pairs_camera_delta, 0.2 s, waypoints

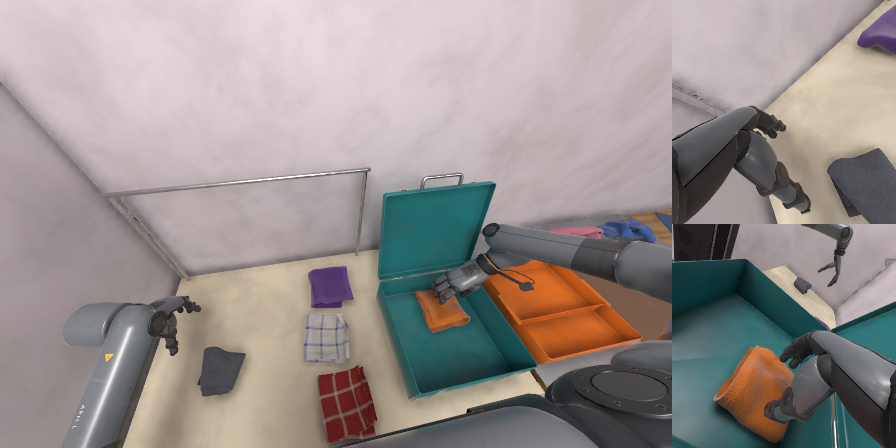R 371 229 712, -2 71 71, -98 11 -14, 65, tips 17 8 124, 27 88 125, 6 89 124, -16 89 121. L -404 274 594, 2 82 58, 10 57 -82, 96, tips 17 11 123, 29 -104 124, 6 -104 125, -18 -104 121. Base. Head -10 45. Camera 757, 0 -71 -71

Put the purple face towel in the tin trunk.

R: position x=+0 y=-12 z=-13 rotation rx=-0.1 ry=+0.0 rz=+0.0 grip=-2 thumb thumb_x=+0 thumb_y=+1 thumb_z=+0 index index_x=+0 index_y=-2 index_z=+0 middle middle_x=+0 middle_y=-1 middle_z=+0 ring ring_x=+0 ring_y=-2 ring_z=+0 | L: position x=+33 y=-13 z=+12 rotation rx=+1.5 ry=+2.5 rz=+2.5 grip=-1 thumb thumb_x=-1 thumb_y=-2 thumb_z=+1 index index_x=+0 index_y=+2 index_z=+1 middle middle_x=+0 middle_y=+1 middle_z=+0 ring ring_x=+0 ring_y=+2 ring_z=+0 | base forward=+0 left=+0 turn_left=+0.0
